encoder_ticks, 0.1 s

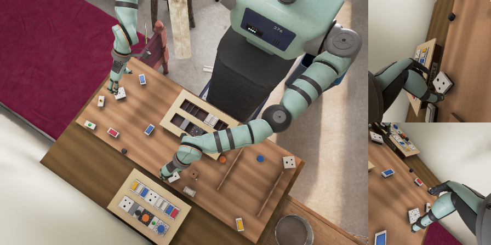R joints -39 137 29 107 95 -32 61, 508 -352 173, 0 0 -100, 100 0 0, 81, tips 13 -10 103, 18 89 104, 3 90 105. L joints 88 12 -74 39 73 -59 37, 687 -13 70, 14 24 -96, -87 50 0, 39, tips 13 -4 104, 13 -74 105, 5 -37 63. Torso joints 256. Base. Camera 708 57 1107, -20 -13 -97, -55 83 0
1603,3609,2379,3263,3133,1689,2743,81,13,-10,103,18,89,104,3,90,105,3051,2184,1201,2496,2874,1373,2467,39,13,-4,104,13,-74,105,5,-37,63,256,0,0,2048

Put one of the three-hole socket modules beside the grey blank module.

1603,3609,2379,3263,3133,1690,2743,81,13,-10,103,18,89,104,3,90,105,3049,2184,1200,2497,2871,1375,2469,38,13,-4,104,13,-75,105,5,-37,63,256,0,0,2048
